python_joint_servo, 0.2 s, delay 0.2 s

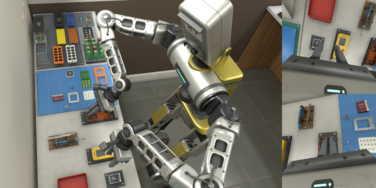R joints 95 32 -123 124 -153 72 -69, 456 -101 24, 71 4 -71, 6 -100 0, 6. L joints 101 49 -104 122 -106 74 -109, 438 164 94, 34 -3 -94, -8 -100 0, 40. Torso joints 349. Base. Camera 572 534 1006, -30 -54 -78, -93 34 12
right.servo_j([1.650, 0.551, -2.145, 2.166, -2.665, 1.265, -1.205])
right.gripper.move(0.006)
left.servo_j([1.757, 0.854, -1.816, 2.121, -1.854, 1.291, -1.900])
left.gripper.move(0.040)
torso.move(0.349)
base.move(0.000, 0.000, 0.000)

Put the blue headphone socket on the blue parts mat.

right.servo_j([1.688, 0.563, -2.124, 2.186, -2.610, 1.267, -1.230])
